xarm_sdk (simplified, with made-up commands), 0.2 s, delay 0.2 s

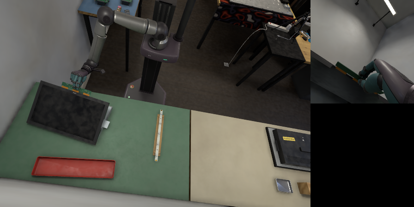R 515 -432 1014, 91 -11 -39, 39 -5 92, 0, tips 15 41 123, 24 51 125, 6 51 124, -10 43 56, -22 42 51. Base. Camera 998 1 1922, -48 7 -87, -16 97 16
arm.set_servo_cartesian([515.3, -431.6, 1014.0, 113.2, -0.3, 83.2])
arm.set_gripper_position(0)
arm.move_thumb(15.0, 41.5, 122.8)
arm.move_index(23.9, 51.1, 125.0)
arm.move_middle(6.1, 51.5, 124.2)
arm.move_ring(-10.2, 43.3, 55.5)
arm.move_little(-22.1, 41.9, 50.9)
base.move(0.0, 0.0, 0.0)

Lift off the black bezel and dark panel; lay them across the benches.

arm.set_servo_cartesian([604.8, -442.4, 1109.8, 126.1, -0.1, 83.1])
arm.move_thumb(23.1, 87.0, 89.6)
arm.move_index(15.9, 24.3, 108.6)
arm.move_middle(4.1, 28.8, 107.5)
arm.move_ring(-10.4, 42.7, 55.7)
arm.move_little(-21.7, 42.0, 51.1)
base.move(0.1, -0.2, 0.0)
